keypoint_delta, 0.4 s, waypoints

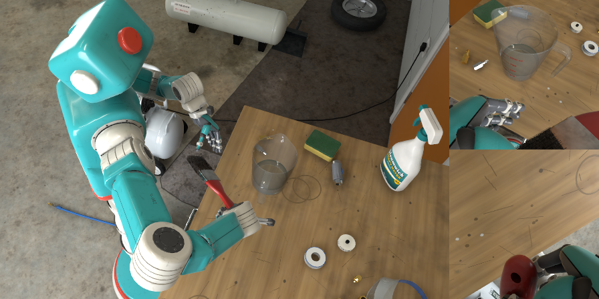R 43 847 385, 9 51 85, -38 81 -45, 9, tips 9 20 82, 13 38 83, 3 38 83, -9 35 81, -18 34 72. L -19 817 539, -7 56 -82, -68 -63 -37, 63, tips 10 8 81, 14 -69 82, 3 -70 83, -8 -70 80, -19 -69 68. Camera 1883, 2 83 55, 100 -3 0

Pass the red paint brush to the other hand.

R500500500496507496503493504t501527486i500486494m500492496r502493497l500500500 L499540441494498501493500499
